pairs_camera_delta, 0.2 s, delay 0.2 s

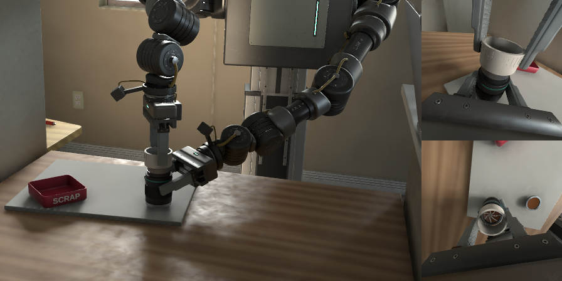R -111 30 1284, -4 95 31, -31 -30 90, 58. L -114 93 1303, -81 39 -43, -55 -28 79, 57. Camera 1351, 4 -95 -31

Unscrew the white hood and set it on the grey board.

R: position x=-14 y=-20 z=+4 rotation rx=-1.6 ry=+38.7 rz=+12.6 grip=-6 | L: position x=+0 y=+0 z=+1 rotation rx=+0.2 ry=+0.1 rz=-0.1 grip=-9
